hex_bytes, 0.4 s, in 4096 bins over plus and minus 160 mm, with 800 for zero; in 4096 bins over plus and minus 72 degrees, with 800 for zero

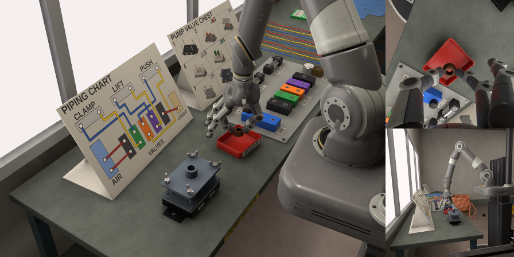R 144 819 1099, -1 100 0, -100 -1 1, 23, tips 0 -25 175, 30 95 176, 0 21 178, -30 99 175. Camera 1671, 0 60 80, 100 0 0

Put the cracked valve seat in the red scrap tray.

7DF7CB7FF80A8027DCF278008008008008008008008008008007F2807
